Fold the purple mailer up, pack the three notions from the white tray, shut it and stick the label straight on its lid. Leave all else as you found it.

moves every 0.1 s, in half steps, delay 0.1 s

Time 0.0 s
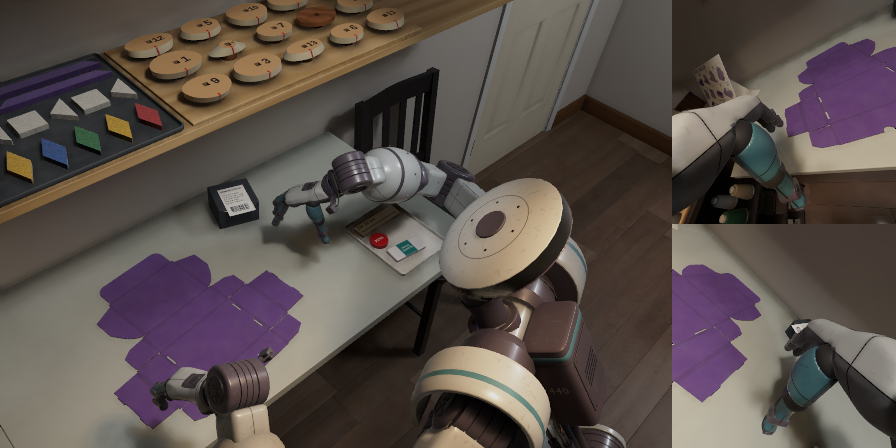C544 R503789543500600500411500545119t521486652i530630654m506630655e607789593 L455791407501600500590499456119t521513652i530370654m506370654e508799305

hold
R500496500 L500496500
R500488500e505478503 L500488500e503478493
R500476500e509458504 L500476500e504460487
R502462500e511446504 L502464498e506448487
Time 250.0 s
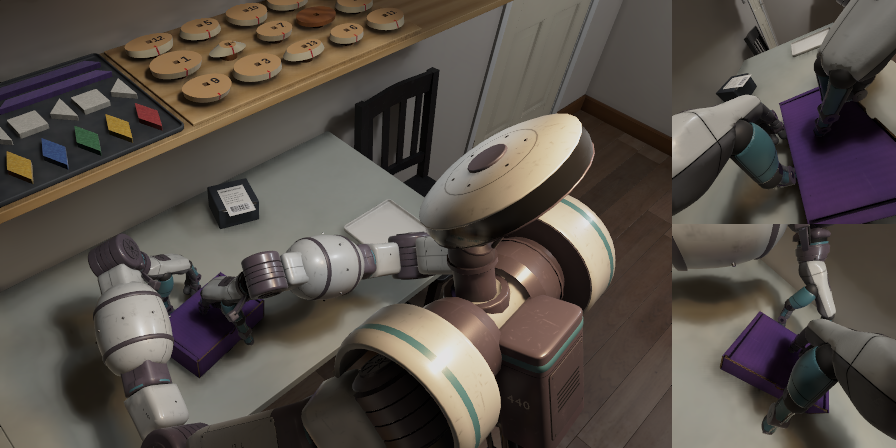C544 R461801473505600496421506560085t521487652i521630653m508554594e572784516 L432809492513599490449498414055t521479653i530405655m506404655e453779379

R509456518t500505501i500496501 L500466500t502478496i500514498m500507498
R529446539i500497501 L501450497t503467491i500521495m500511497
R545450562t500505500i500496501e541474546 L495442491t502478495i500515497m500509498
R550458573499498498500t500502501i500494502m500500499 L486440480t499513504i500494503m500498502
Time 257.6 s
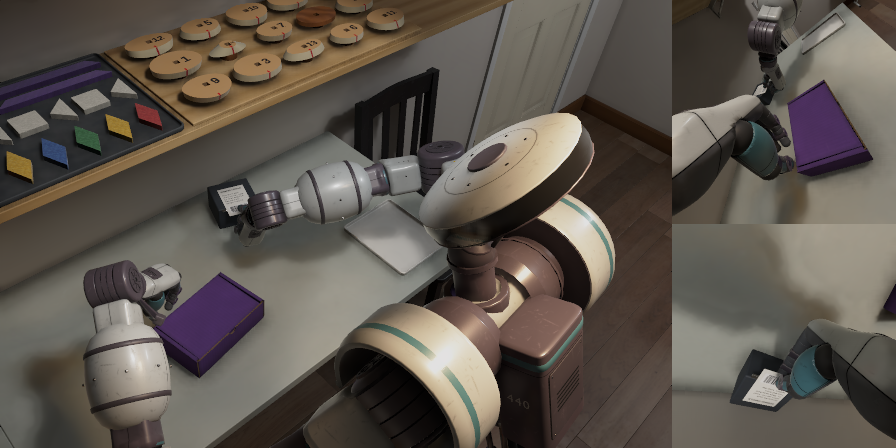C544 R462803569460525588490594468000t521547653i525563654m509554583e588741551 L426787468487599509459503409019t521461653i530423655m506423655e454779346

R505456488
R506442481
R505438470t501507498m500501498e498472510
R503448453t501506498i501494498
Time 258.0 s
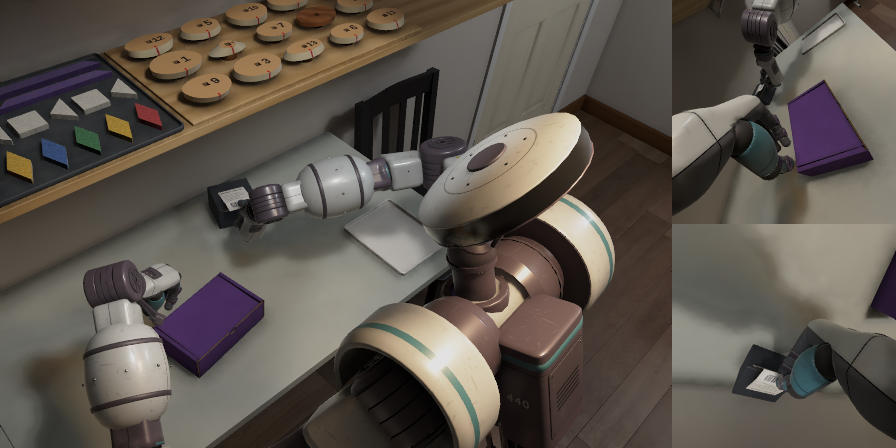C544 R462795567459526588490594468000t521548653i525564655m509555580e588738553 L426787468487599509459503409019t521461653i530423655m506423655e454779346

R502466425t501507498i501493498
R501484403500500500500t501508498i501492497
R500494393500492500500t502508498
R501498392499486498500
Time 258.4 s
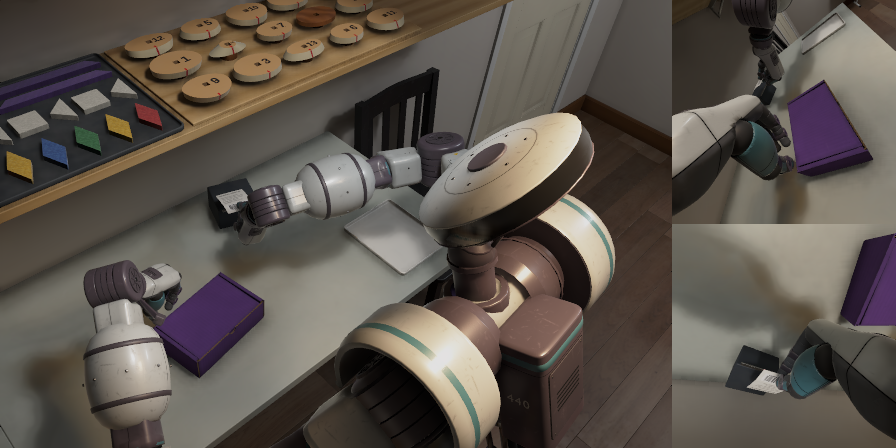C544 R463787552459526587490594468000t521548653i525563655m509556578e585737553 L426787468487599509459503409019t521461653i530423655m506423655e454779346

R505500394496482497500
R505502394496478497500
R504504397496478497500e478506491
R503504395496478497500t501506498i501493498
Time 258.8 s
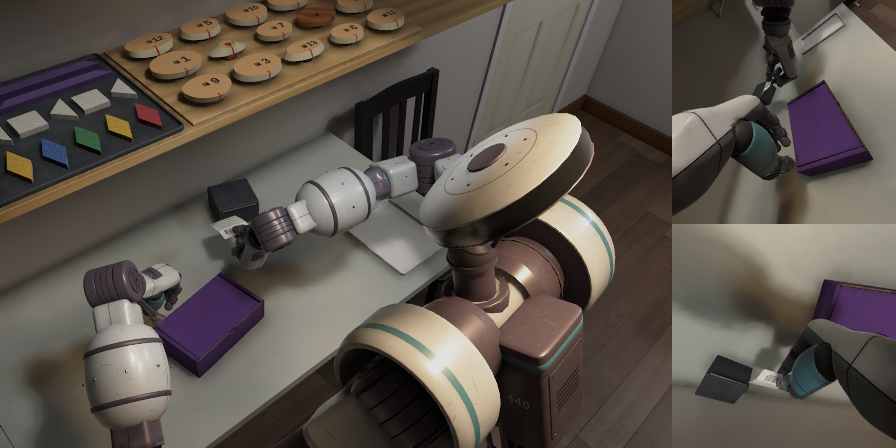C544 R463787529448528581496594465000t521548653i525564655m509556578e581739551 L426787468487599509459503409019t521461653i530423655m506423655e454779346

R502502394496478497500t502507498i502492497
R502502394496478497500
R503502395498478496500t502506499i501494498
R504504397498478496500t501503499i500497499m500500501
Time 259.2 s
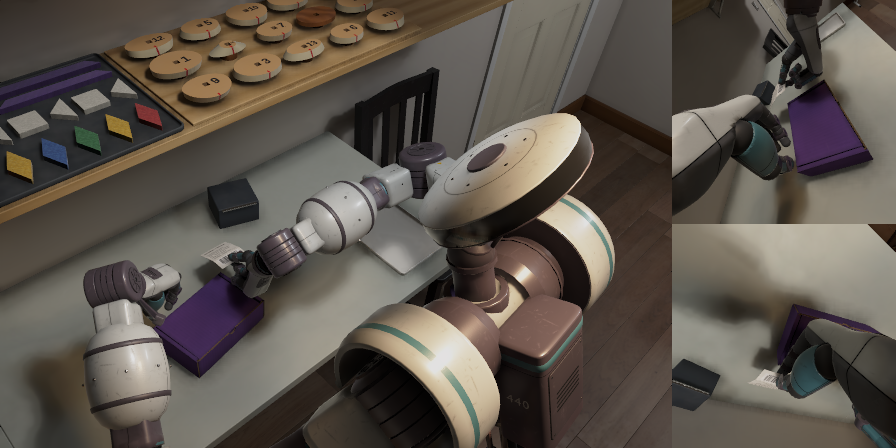C544 R463788506436531571503593463000t521548653i526564655m509556578e575742548 L426787468487599509459503409019t521461653i530423655m506423655e454779346

R503504400496480497500t501502499m500500503
R501502410496482497500i500496499m500499504
R502502429497484499500
R502502454497490499500
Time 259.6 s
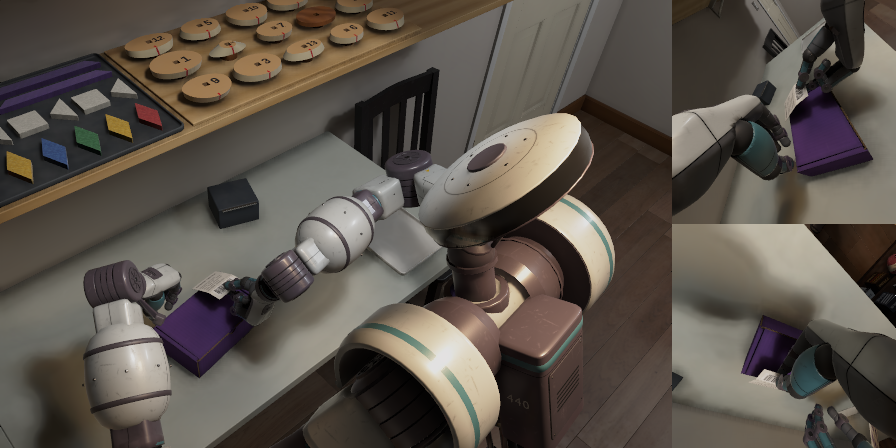C544 R464789485427533560511592463000t521547653i525564655m509555581e567745543 L426787468487599509459503409019t521461653i530423655m506423655e454779346

R501502479499494498500
R499500494t501504499m500500501
hold
hold
